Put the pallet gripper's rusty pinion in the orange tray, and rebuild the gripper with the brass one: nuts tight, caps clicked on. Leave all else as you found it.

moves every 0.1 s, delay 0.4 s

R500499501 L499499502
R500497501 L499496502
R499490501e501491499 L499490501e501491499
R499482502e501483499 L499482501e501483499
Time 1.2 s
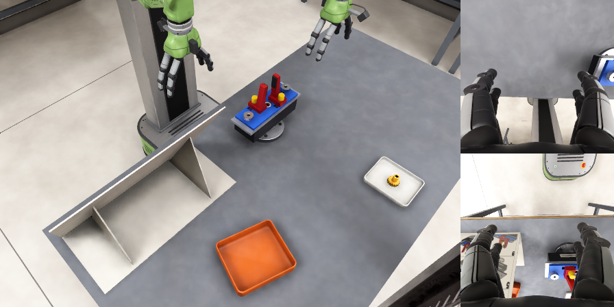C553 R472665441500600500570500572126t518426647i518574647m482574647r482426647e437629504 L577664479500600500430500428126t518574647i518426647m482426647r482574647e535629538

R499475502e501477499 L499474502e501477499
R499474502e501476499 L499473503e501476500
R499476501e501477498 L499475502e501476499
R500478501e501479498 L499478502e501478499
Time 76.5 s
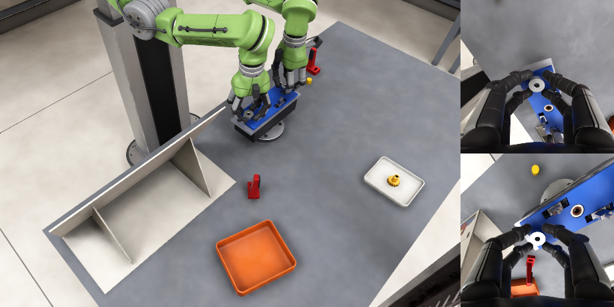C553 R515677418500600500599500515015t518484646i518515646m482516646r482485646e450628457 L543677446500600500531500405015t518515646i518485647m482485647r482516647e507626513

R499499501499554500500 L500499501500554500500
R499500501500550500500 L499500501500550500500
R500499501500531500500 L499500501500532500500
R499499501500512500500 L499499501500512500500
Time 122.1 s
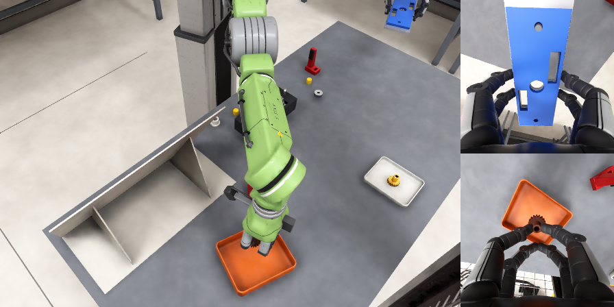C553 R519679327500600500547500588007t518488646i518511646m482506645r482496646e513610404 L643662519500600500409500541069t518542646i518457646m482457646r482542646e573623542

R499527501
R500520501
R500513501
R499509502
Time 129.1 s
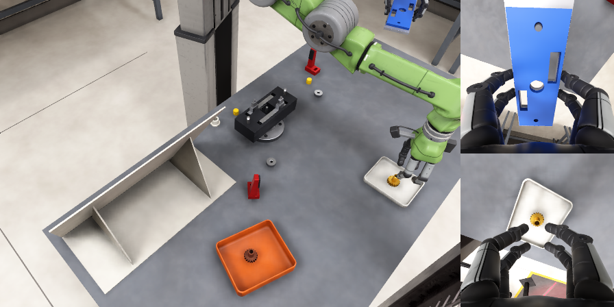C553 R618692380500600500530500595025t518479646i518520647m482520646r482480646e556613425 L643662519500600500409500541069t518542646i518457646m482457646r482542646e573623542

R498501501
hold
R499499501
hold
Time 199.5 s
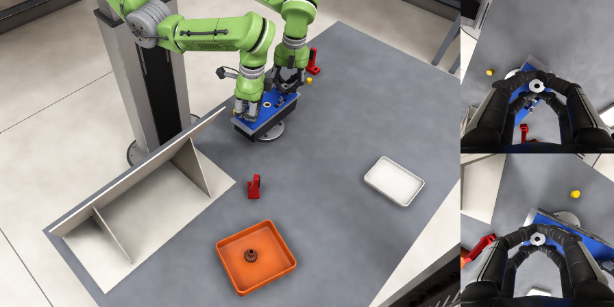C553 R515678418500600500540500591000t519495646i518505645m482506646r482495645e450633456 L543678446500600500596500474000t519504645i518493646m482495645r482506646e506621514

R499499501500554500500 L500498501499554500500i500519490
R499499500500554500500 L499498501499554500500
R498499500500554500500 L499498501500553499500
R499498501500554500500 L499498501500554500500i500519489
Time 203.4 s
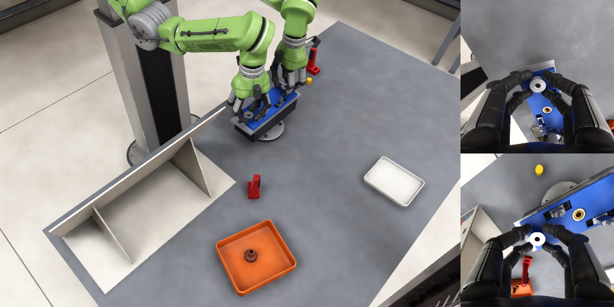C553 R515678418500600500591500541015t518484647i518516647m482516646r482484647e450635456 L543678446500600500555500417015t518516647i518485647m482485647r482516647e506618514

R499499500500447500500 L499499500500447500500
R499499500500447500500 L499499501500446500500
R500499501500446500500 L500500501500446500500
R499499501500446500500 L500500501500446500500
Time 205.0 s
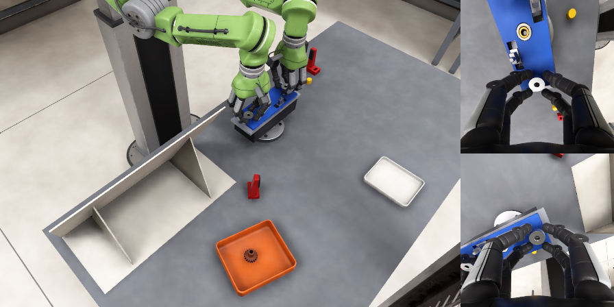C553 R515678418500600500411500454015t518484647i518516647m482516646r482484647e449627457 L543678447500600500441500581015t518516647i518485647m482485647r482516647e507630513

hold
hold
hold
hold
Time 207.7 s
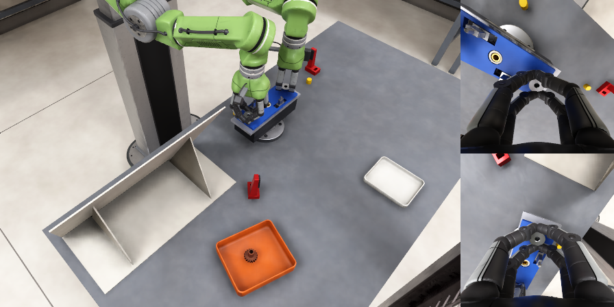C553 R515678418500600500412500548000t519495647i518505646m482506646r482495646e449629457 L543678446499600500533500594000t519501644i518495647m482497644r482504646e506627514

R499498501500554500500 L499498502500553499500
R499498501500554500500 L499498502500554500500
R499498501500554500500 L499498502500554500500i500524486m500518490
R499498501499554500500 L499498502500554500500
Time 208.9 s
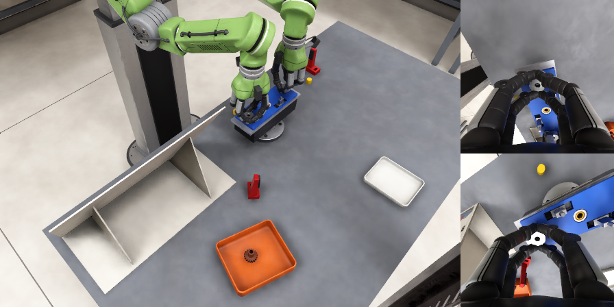C553 R515678418500600500597500525000t519495647i518505646m482506646r482496646e450635456 L543678446500600501540501408000t519501645i518495647m482498644r482505646e506619514

R499498501500554500500 L500498501499554500500
R499499501500554500500t499514493i500483491m500482491r500515492 L499498501499553500500
R499499501500551500500t499516491i500481489m500479489r500517490 L499498501500550500500
R499498501500533500500t500518491i500479488m500477488r500519489 L499498501500532500500
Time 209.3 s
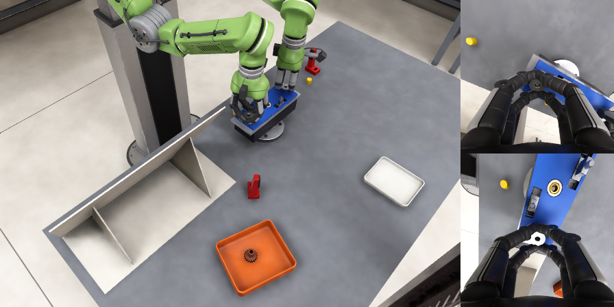C553 R515678418500600500586500449000t519495647i518505646m482507646r482497645e450637456 L543678446500600500462500407000t519501645i518495647m482498644r482505647e506615514

Rr500518489 L499498501500512500500t499493497i500518491m500510495r500482491
R499498502500502500500i500483490 Lt499492496i500521489m500512494r500479489
Lt499490494i500523487m500515492r500476487
Ri500482489 Lt499489493i500526485m500517490r500474485
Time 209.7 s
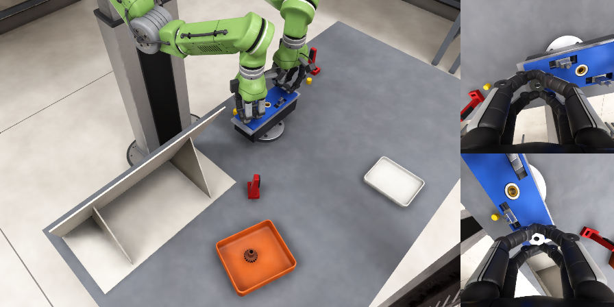C553 R515679417500600500529500404000t519496646i518501645m482508646r482498645e451637456 L543678446500600500410500456000t519501645i518493647m482499644r482507647e506613514

L499499501t499489494m500517491
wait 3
R499498502
hold
hold
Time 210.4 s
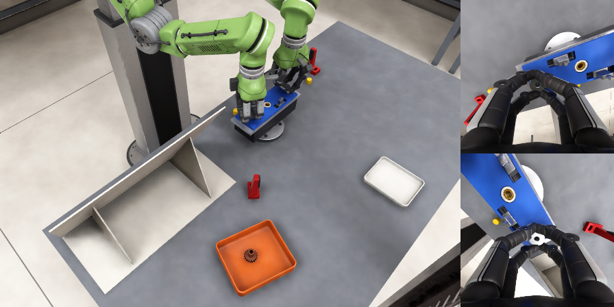C553 R515678418500600500525500403000t520495647i518502645m482508646r482498645e451637456 L543678446500600500408500460000t519500644i518493647m482499644r482508648e506612514

R499498501 Lr500475486
hold
Rt499514492i500483491m500479489r500516491
R499498501500499500500t499504496i500495496m500490495r500505496
R499498501500498500500t499493499i500508500m500502499r500492500
R499497501500497500500t499489501i500513502m500507501r500487502
R499497501500485499500t499488502i500515503m500507501r500487502
R498499501500465499500t500494501i500512503r500489502
R498500501500451500500t500499500i500504501r500496501
R499500501500446500500i500499500r500501500
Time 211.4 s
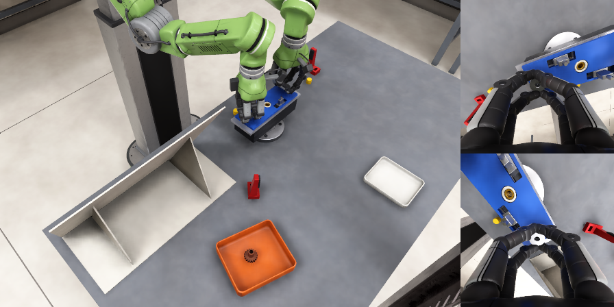C553 R515679418500600500526500404000t519495645i518503644m482508646r482496645e451637456 L543678446500600500408500460000t519500644i518493648m482499644r482508648e506612514

R500499501500445500500
R499499501500445500500
R499499501500446500500
R499499500500446500500
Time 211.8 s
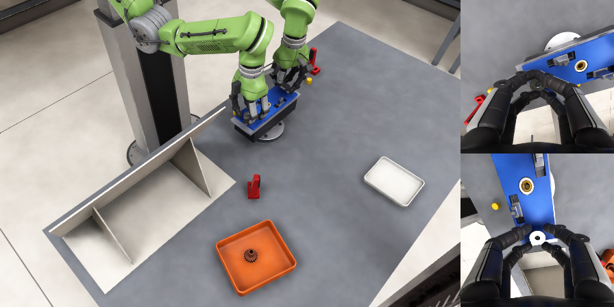C553 R515678418500600500565500424018t519484647i518518647m482515647r482483647e451637456 L543678446500600500408500460000t519500644i518493647m482499644r482508648e506612514

R499499501500445500500
R499499501500445500500
R499499501500445500500
R499499501500445500500
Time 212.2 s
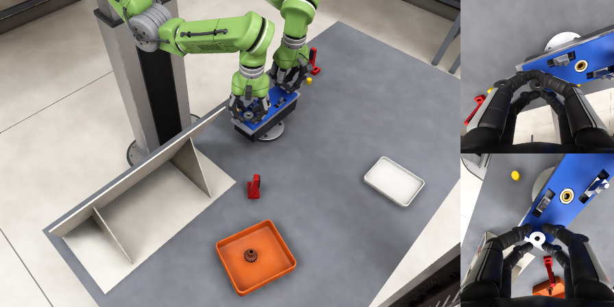C553 R515678418500600501600500495015t519485647i518516647m482515647r482484647e451636456 L543678446500600500408500460000t519500644i518493648m482499644r482508648e506612514

R499499501500445500500
R499499501500445500500
R499499501500457499500
R499499501500479499500
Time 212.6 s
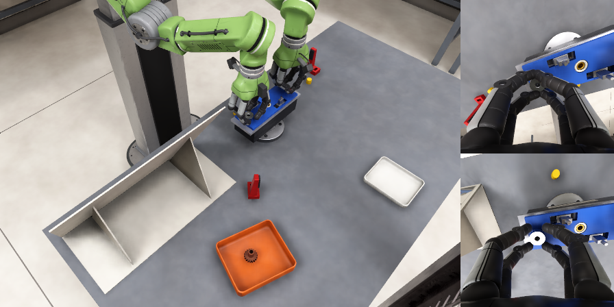C553 R515678418500600501572500569015t519485647i518516647m482515647r482485647e451634456 L543678446500600500408500460000t519500644i518493648m482499644r482508648e506612514

hold
hold
hold
Lt499493497i500519490m500510495r500480490
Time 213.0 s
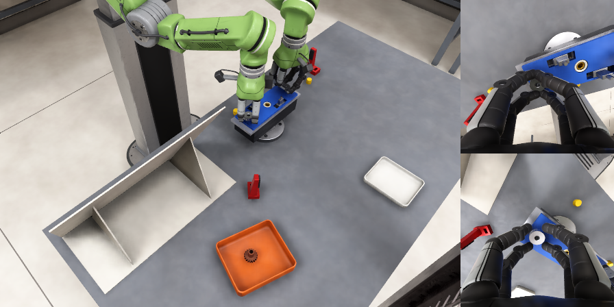C553 R515678418500600501506499600015t519485647i518516647m482515647r482485647e450633456 L543678446500600500408500460000t519500644i518493647m482499644r482508648e506612514

Lt499492496i500521489m500513494r500478489
R499500501 Lt499490494i500524486m500514492r500477487
Lt499489493i500526485m500516490r500474485
hold
Lm500517491
Lt499489494
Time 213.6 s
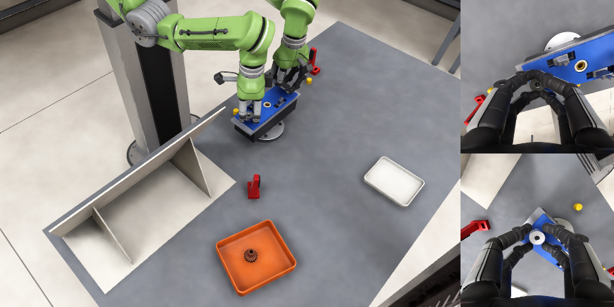C553 R515678418500600500501500600015t519485647i518516647m482515647r482485647e450633456 L543678446500600500408500460000t519500645i518493648m482499644r482507648e506612514

Rt500503500i500496500m500497500r500503500 Lm500517491
R499499500499501500500t500505500i500494500m500494500r500506500
R499499500499502500500t500505500i500494500
R499500501500503500500t500505500i500494500m500494500r500506500
R499499501500507500500t500505500i500494500m500494500r500506500
R499499501500524500500i500499499m500499499r500501499
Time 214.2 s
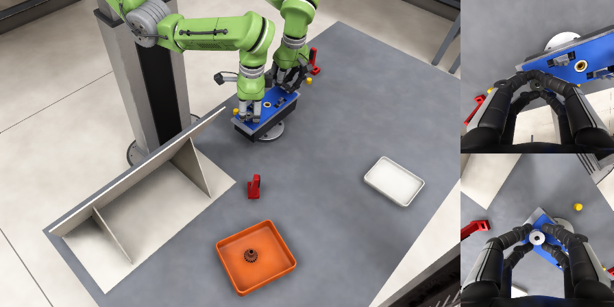C553 R515678418500600500502500600012t519486647i518514647m482514647r482486647e450633456 L543678446500600500408500460000t519500644i518493648m482499644r482508648e506612514

R499500501500543500500t500506497i500490495m500490495r500509495
R499500500500553500500t500510494i500483491m500482491r500517491
R499499501500555500500t500516491i500476487m500476487r500523488 Lt499491495i500523487m500514493r500477487
R499498501500555500500t500514493i500480489m500479489r500519490 Lt499493496i500520489m500512494r500479489
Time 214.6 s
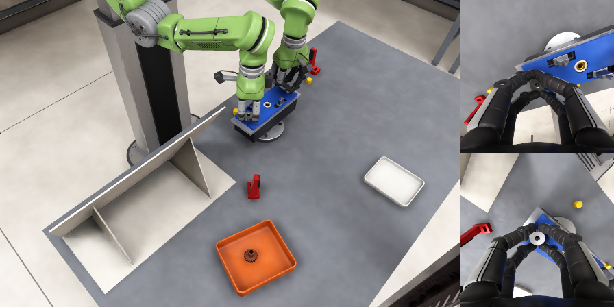C553 R515678418500600500512500599001t519492647i518509648m482510648r482491648e450633456 L543678446500600500408500460000t519500644i518493648m482499644r482508648e506612514

R499498501500555500500i500482490 Lt499491496i500523488m500514493r500477488
R498498501500555500500 Lt499489495i500525486m500516492r500474486
R498498501500555500500m500476487 Lt499489494i500526485m500517491r500473485
R499498501500556500500
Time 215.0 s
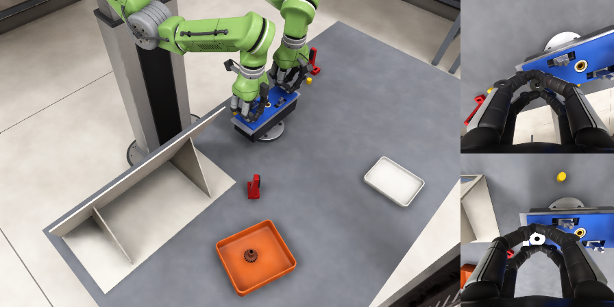C553 R515678418500600500577500564000t519494646i518501644m482507646r482499643e450634456 L543678446500600500408500460000t519500644i518493648m482499644r482508648e506612514

R499498501500557500500m500473486 Lt499491495i500523488m500514493r500477488
R499498501499557500500r500512493 Lt499490494i500525486m500516492r500474486
R500498501499557500500t499520490 Lt499488494i500526485m500517491r500473485
R498500501499556500500m500468484 Lt499489494
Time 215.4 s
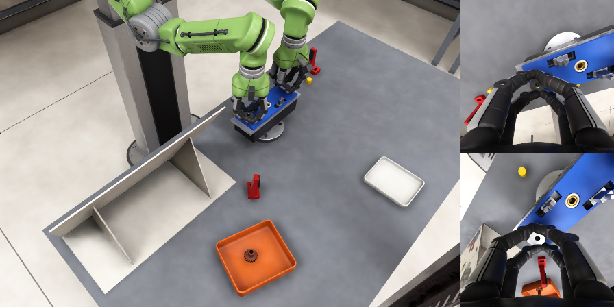C553 R515678418500600501599500490000t519491647i518500644m482511648r482502642e451636456 L543678446500600500408500460000t519500644i518493648m482499644r482508648e506612514

R497501502500552500500 Lr500474485
R497502501500533500500i500486492
R498502501500513500500 Lt499493497i500519490m500510495r500480490
hold
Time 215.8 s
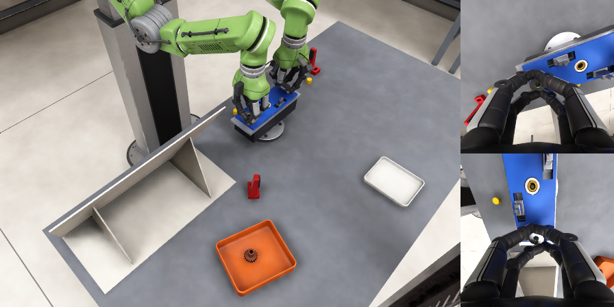C553 R515677417500600500560500420000t519492647i518498643m482513649r482505641e451637455 L543678446500600500408500460000t519500645i518493648m482499644r482507648e506612514

Lm500510495
Lt499492495i500521489m500512494r500479489
Lt499490495i500524488m500514493r500477488
R499499501500500500500 L499498501t499489494i500525486m500516492r500474486
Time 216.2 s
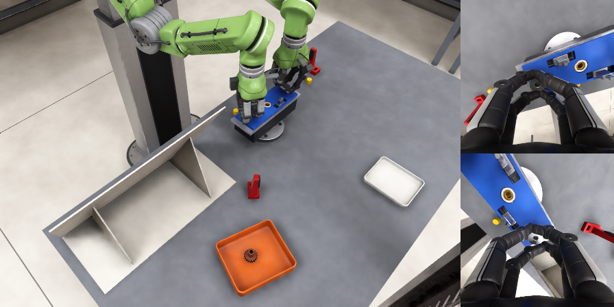C553 R515677417501600500525500403000t519492647i518498643m482514649r482505641e451637455 L543678446500600500408500460000t519500645i518493648m482499644r482507648e506612514

hold
Lt499489494i500526486m500516491
hold
R499499501 L499496501
Lr500474485
Li500526485
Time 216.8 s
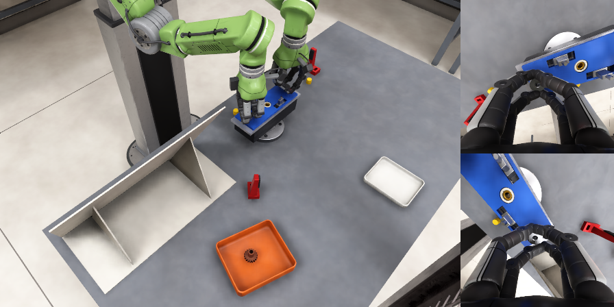C553 R515677417501600500524499403000t519491647i518499643m482512649r482504641e451637455 L543678446500600500408500460000t519500645i518493648m482499644r482507648e506612514

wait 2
Rt500516492i500489494m500476487r500507496 Lt499493495i500521487m500512493r500479488
Rt500502496i500505500m500491493r500492501 Lt499507499i500505494m500496499r500495494
Rt500489498i500521503m500508497r500476504 Lt499521502i500488498m500480503r500512498
Rt499485499i500525504m500513498r500472505 Lt499524503i500482499m500476503r500518499
Rt499486501r500471506 Lt499522503i500481501m500475504r500518501
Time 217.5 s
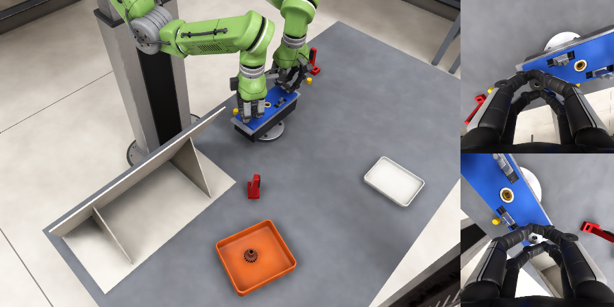C553 R515677417501600500525499403000t519490648i518499643m482512649r482503642e451637455 L543678446500600500408500460000t519500645i518493649m482500644r482507648e506612514

Rt500494501i500510501m500508501r500481503 Lt500509501i500490501r500510501
Rr500495501 Lt500501500i500497500m500495501r500503500
Rr500501500 L500501501m500501500
Rr500503500 Lm500502500
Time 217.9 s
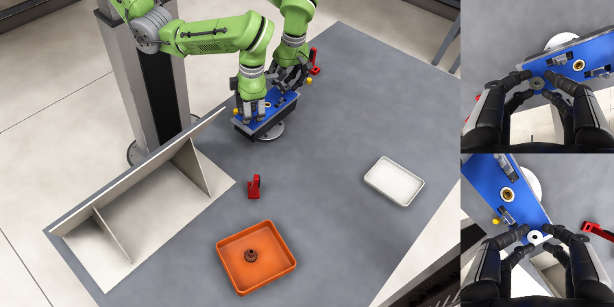C553 R515677417501600500525500403025t519478646i518519646m482520646r482483645e451637455 L543677446500600500408500460025t518521646i518481646m482482646r482520646e506612514

hold
R498499501500490500500 L500499501500490499500
R497500500500474501500r500501500 L503500501500474499500
R497501498500464501500 L505500501499464500500
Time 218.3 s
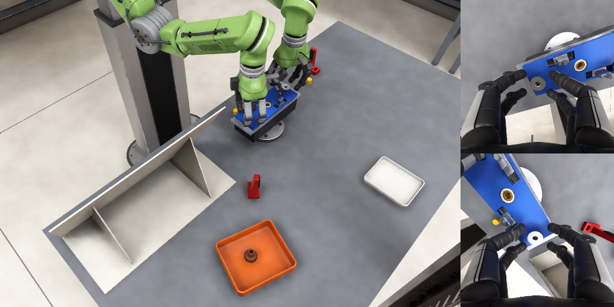C553 R515677417501600500524500403034t519475647i518525647m482525647r482473647e451637455 L543677446500600500408500460035t518526647i518475647m482474647r482525647e506612514

R498500496500461500500 L505500501499461500500
R499500496500460500500 L504499500500460500500
R499500496500460500500 L504499501500460500500
R498499496500461500500 L504499501500461500500
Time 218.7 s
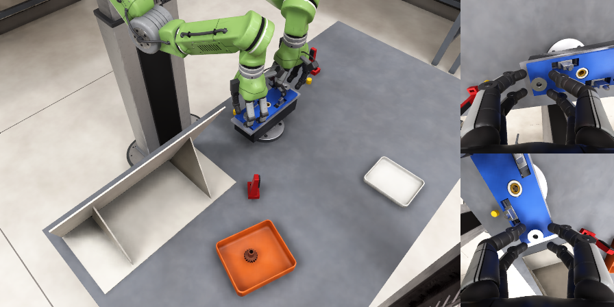C553 R515677417500600500547500412034t519475647i518525647m482525647r482475647e451637455 L544678446500600500421500439035t518525647i518475647m482475647r482525646e506613514

R498499496500463500500 L505499501500463500500
R499499497500473500500 L503499501500473500500
R499499499500487500500 L501500501500488500500
R499499500
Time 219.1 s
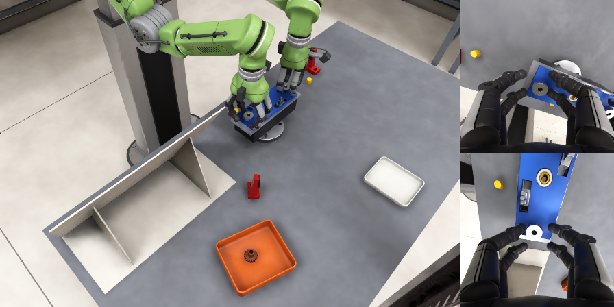C553 R514678415500600500588500453034t519475647i518525647m482525647r482475647e451636454 L546678446500600500468500405035t518525647i518475647m482475647r482525646e507615513

hold
L499499501500500499500
hold
hold
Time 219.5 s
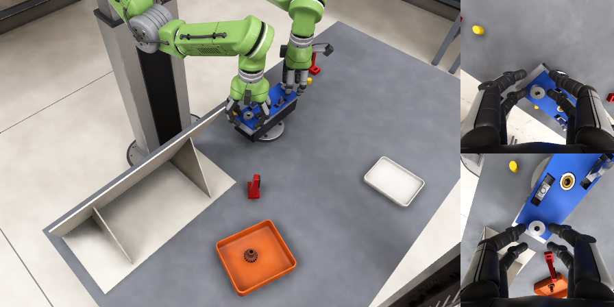C553 R514678413500600500599500483034t519475647i518525647m482525647r482475647e451635454 L548678446500600500499500400035t518525647i518475647m482475647r482525646e508617513

hold
hold
R499500501 L499500501
R499501501 L499501501
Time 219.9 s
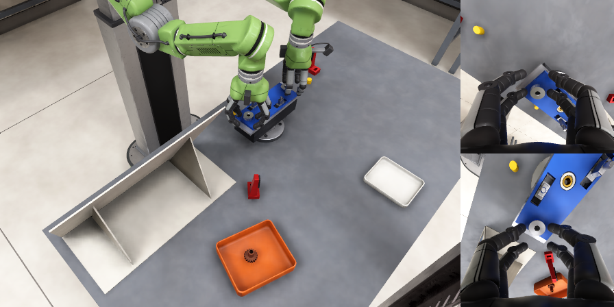C553 R514678413500600500599500483034t519475647i518525647m482525647r482475647e451635454 L548678446500600500499500400035t518525647i518475647m482475647r482525646e508617513

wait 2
Rt500501500m500499500r500501500 Lt500499500i500501500m500501500
Rt500505500i500495500m500495500r500505500 L500499500t500495500i500505500m500505500r500495500
R499499500500501500500t500505500r500505500 L500499500500501500500t500495500m500505500
Rt500505500i500495500m500495500r500505500 Lt500495500i500505500m500505500r500495500
R499499501500501500500t500505500i500495500m500495500r500505500 L499500501500501500500t500495500i500505500m500505500r500495500
R499499501500501500500t500501500i500499500m500495500r500505500 L499500501500501500500t500495500i500505500m500501500r500501500
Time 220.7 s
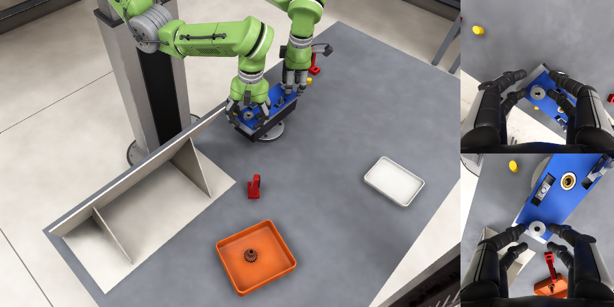C553 R514678413500600500599500483034t519475647i518525647m482525647r482475647e451636454 L548678446500600500499500400034t518525647i518475647m482475647r482525646e508617513

R499499501500501500500m500495500r500505500 L499499501500501500500t500495500i500505500r500501500
R499499501500501500500i500500499m500495500r500505500 L499499501500501500500t500495500i500505500
R499499501500501500500m500495500r500505500 L499500500500501500500t500495500i500505500
R499499501500501500500m500495500r500505500 L499500500500501500500t500495500i500505500
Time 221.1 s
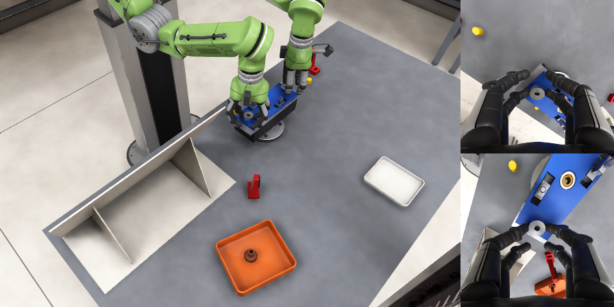C553 R514678413500600500598500482024t519480647i518520647m482519647r482481647e451636454 L548678446500600500498500400022t518518647i518481647m482480647r482521647e508617513

R499499501500501500500m500495500r500505500 L499499500500501500500t500495500i500505500
R499499501500501500500m500495500r500505500 L499499501500501500500t500495500i500505500
R499499501500501500500i500500501m500494500r500506500 L499499501500501500500t500495500i500505500
R500499501500501500500t500508497i500491497m500492496r500508496 L499499501499501500500t500497498i500504498m500506498r500495498
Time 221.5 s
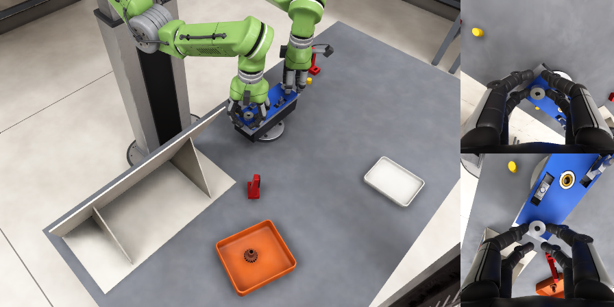C553 R514678413500600500598500480025t519480647i518521647m482513647r482487647e451636454 L548678446500600500496500400009t518512647i518487647m482480647r482522647e508617513

R500499501500502500500t500520491i500473488m500476485r500524485 L500499500499501500500t500488493i500518490m500520492r500480492
R499499501t500531484i500460477m500463472r500537472 L500499500500501500500t500478486i500532479m500535482r500465483
Rt500533481i500458473m500461468r500539468 L499499500500501500500t500471480i500540468m500544471r500456473
R499499500500501499500t500532482i500458474m500461469r500539469 L499499501500501500500
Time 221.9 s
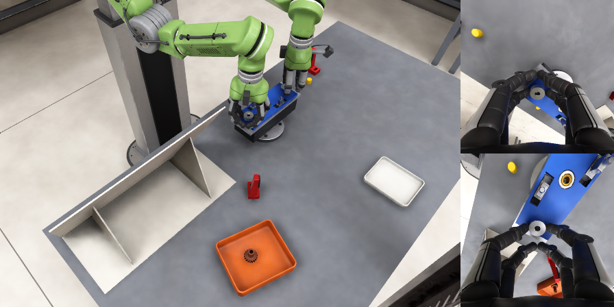C553 R514678413500600500598500479026t519480647i518522647m482507647r482493647e451636454 L548678446500600501495501400000t518506647i518492647m482479647r482522647e508616513

R499498500499503499500 L499498501500503500500t500473481m500544472
R498498501499510500500 L499498500500509500500
R497498501500517500500 L499499498500516500500
R497498501500520500500 L499498498500520500500
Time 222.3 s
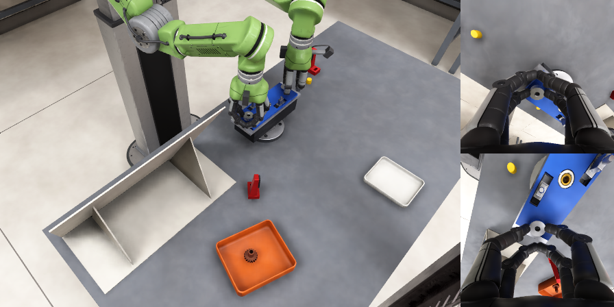C553 R514678413499600501597501478020t518483646i518519646m482504645r482495645e451636454 L548678446500600500493500400000t518504645i518494645m482482646r482519646e508617513

R497498501500521500500 L498498498500520500500
R496498500499521500500 L498499498500520500500
R495498498499522500500 L498499498500520500500
R495499498500522500500 L498499498500520500500
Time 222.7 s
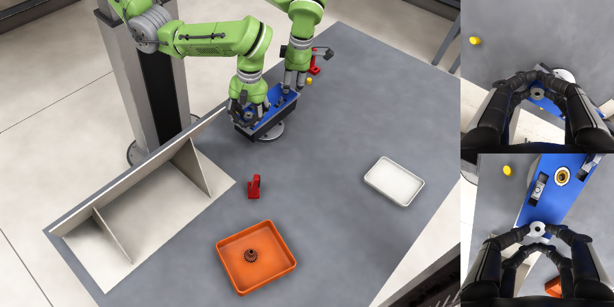C553 R513678414500600500594500466021t517483646i518519646m482504645r482495645e451636454 L548678445500600500480500402000t518503645i518494645m482482646r482519645e508616512

R495499498500520500500 L497499498500519500500m500541473
R496498498500513500500 L498499499500512500500
L498499500500505500500
R498499498499502500500
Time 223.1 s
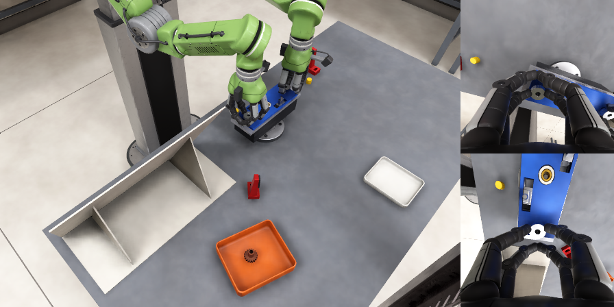C553 R513678415500600500580500440019t518484645i518518645m482504645r482495645e450637455 L547678444500600500453500412000t518503645i518494645m482484645r482519646e508615511

hold
hold
R499499500500500500500i499458474 L499498500
hold
